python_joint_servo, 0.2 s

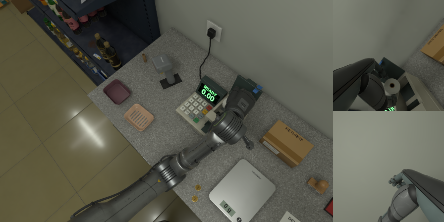R joints 87 3 105 2 -92 113, 693 36 718, 56 82 14, 83 -56 -4, 114, tips 18 -13 147, 25 124 148, 5 125 149, -15 125 145, -33 123 122. L joints 49 7 99 -17 -98 -3, 787 260 165, 19 38 -91, -98 0 -21, 27, tips 18 -25 148, 18 -86 149, 7 -54 74, -12 -51 67, -26 -50 61. Torso joints 752. Camera 396 117 960, 22 36 -91, 72 -68 -10
right.servo_j([1.525, 0.060, 1.838, 0.041, -1.614, 1.976])
right.gripper.move(0.114)
right.move_thumb(0.018, -0.013, 0.147)
right.move_index(0.025, 0.124, 0.148)
right.move_middle(0.005, 0.125, 0.149)
right.move_ring(-0.015, 0.125, 0.145)
right.move_little(-0.033, 0.123, 0.122)
left.servo_j([0.847, 0.120, 1.723, -0.296, -1.715, -0.051])
left.gripper.move(0.027)
left.move_thumb(0.018, -0.025, 0.148)
left.move_index(0.018, -0.086, 0.149)
left.move_middle(0.007, -0.054, 0.074)
left.move_ring(-0.012, -0.051, 0.067)
left.move_little(-0.026, -0.050, 0.061)
torso.move(0.752)

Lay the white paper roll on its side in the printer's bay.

left.servo_j([0.870, 0.132, 1.644, -0.260, -1.761, -0.058])
left.gripper.move(0.011)
left.move_thumb(0.019, -0.044, 0.143)
left.move_index(0.020, -0.068, 0.145)
left.move_middle(0.007, -0.053, 0.075)
left.move_ring(-0.012, -0.051, 0.066)
left.move_little(-0.025, -0.050, 0.061)
